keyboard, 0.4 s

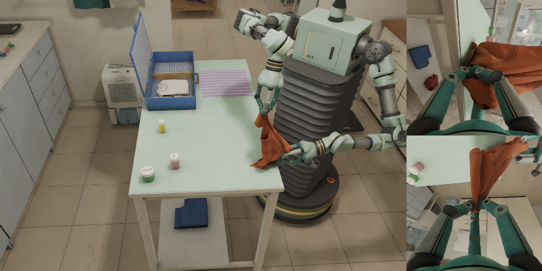R 221 728 972, -16 93 -32, 80 -6 -59, 1, tips 0 -5 147, 8 7 148, -7 6 149. L 321 986 974, -96 27 -9, -18 -82 -54, 2, tips 0 2 147, 0 -7 147, -14 10 149. Base. Camera 1855, 0 66 75, 100 1 0

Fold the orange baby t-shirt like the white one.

R> a5 f4 s19 k2 j1 z48 L> a5 r2 w22 q3 z54
